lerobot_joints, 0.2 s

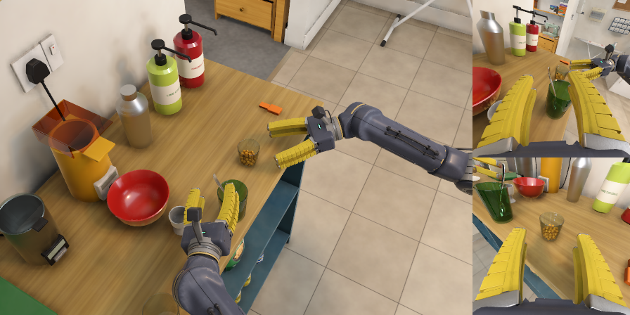R joints 27 19 -13 90 68 -52 164, 771 -181 54, 79 55 -27, 57 -82 0, 85. L joints 56 24 -50 59 143 -54 133, 809 64 128, 37 -92 -12, -87 -39 31, 61. Camera 509 535 960, 29 -55 -78, -89 -46 0
{"right_j1.pos": 27.2, "right_j2.pos": 18.5, "right_j3.pos": -12.5, "right_j4.pos": 90.4, "right_j5.pos": 68.3, "right_j6.pos": -51.6, "right_j7.pos": 164.5, "right_grip.pos": 78, "left_j1.pos": 56.0, "left_j2.pos": 23.9, "left_j3.pos": -49.7, "left_j4.pos": 59.4, "left_j5.pos": 143.1, "left_j6.pos": -53.7, "left_j7.pos": 133.4, "left_grip.pos": 55}

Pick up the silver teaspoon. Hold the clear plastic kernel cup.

{"right_j1.pos": 27.7, "right_j2.pos": 18.0, "right_j3.pos": -12.8, "right_j4.pos": 89.2, "right_j5.pos": 68.2, "right_j6.pos": -51.2, "right_j7.pos": 163.7, "right_grip.pos": 69, "left_j1.pos": 56.2, "left_j2.pos": 23.3, "left_j3.pos": -49.7, "left_j4.pos": 58.5, "left_j5.pos": 143.1, "left_j6.pos": -53.9, "left_j7.pos": 133.1, "left_grip.pos": 22}
